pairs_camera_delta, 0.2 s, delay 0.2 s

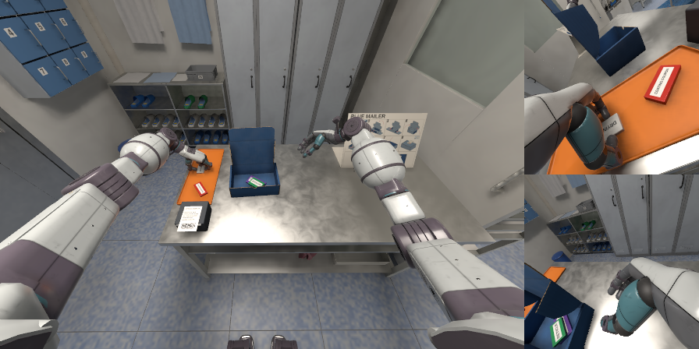R 209 -117 876, -69 64 33, -9 -53 84, 46, tips 21 24 153, 30 91 155, 6 91 154. L -351 -26 1009, 0 62 79, -100 7 -6, 21, tips 24 -29 133, 25 -87 134, 8 -55 92. Base. Head 0 48. Camera 1533, 0 -67 -74

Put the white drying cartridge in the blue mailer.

R: position x=-1 y=-1 z=+1 grip=+1 thumb thumb_x=+0 thumb_y=+0 thumb_z=+0 index index_x=+0 index_y=-1 index_z=+0 middle middle_x=+0 middle_y=+0 middle_z=+0 | L: position x=-2 y=-5 z=-5 rotation rx=+0.0 ry=-0.1 rz=+0.1 grip=-17 thumb thumb_x=+1 thumb_y=-6 thumb_z=-1 index index_x=+1 index_y=+6 index_z=-1 middle middle_x=+1 middle_y=+1 middle_z=-7 | base forward=+0 left=+0 turn_left=+0.0 | head pan=+0.1 tilt=+0.0
